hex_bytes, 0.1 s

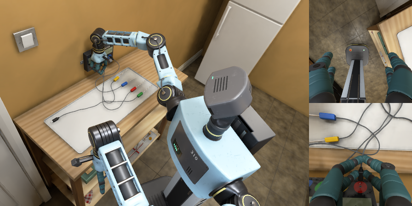R -159 842 953, 2 100 -1, -57 0 -82, 0, tips 18 0 130, 19 9 131, -19 12 130, -19 -10 130. L -39 717 308, 0 100 0, -40 0 91, 112, tips 19 66 131, 19 -66 131, -19 -66 131, -19 66 131. Base. Camera 948, 15 74 66, 98 -19 0

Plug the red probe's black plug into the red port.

7DD7FB801800800800FF1800800800800800800800800800800800800800800800800800800000800800800800800800800800800800800800800800800
